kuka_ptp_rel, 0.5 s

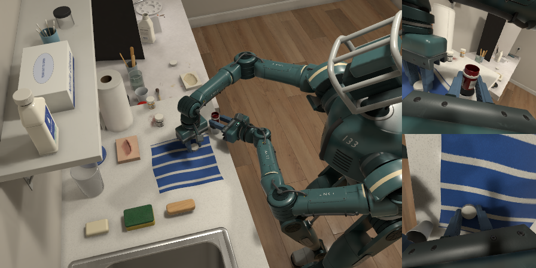R joints 81 46 -80 85 -97 93 -75, 524 -272 15, -1 0 -100, 92 39 -1, 32. L joints 72 -17 -101 80 -13 -49 -86, 426 -332 70, 63 -77 -14, -77 -63 -1, 28. Torso joints 379. Camera 633 723 1196, -9 -66 -74, -97 21 -7

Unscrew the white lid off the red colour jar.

R: PTP_REL {A1 0.05, A2 -0.02, A3 0.03, A4 0.00, A5 0.02, A6 0.07, A7 0.02}
R: GRIP(58.4)
L: GRIP(0.5)
